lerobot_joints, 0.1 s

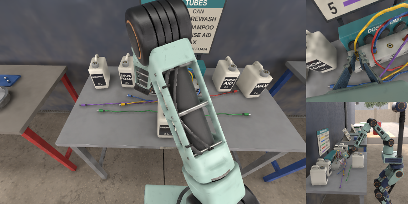R joints -34 40 -11 113 49 -30 -18, 667 153 891, 81 -11 -57, -14 -99 -1, 13. Torso joints 316. Base. Camera -1 137 1450, 66 2 -75, 3 -100 0
{"j1.pos": -33.5, "j2.pos": 40.4, "j3.pos": -11.1, "j4.pos": 112.6, "j5.pos": 49.0, "j6.pos": -29.7, "j7.pos": -18.3, "grip.pos": 10, "t1.pos": 316.2, "forward.pos": 0.0, "left.pos": 0.0, "turn_left.pos": 0.0}

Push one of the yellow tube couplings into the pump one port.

{"j1.pos": -33.1, "j2.pos": 41.5, "j3.pos": -10.6, "j4.pos": 112.4, "j5.pos": 48.1, "j6.pos": -30.5, "j7.pos": -17.3, "grip.pos": 0, "t1.pos": 316.2, "forward.pos": 0.0, "left.pos": 0.0, "turn_left.pos": 0.0}
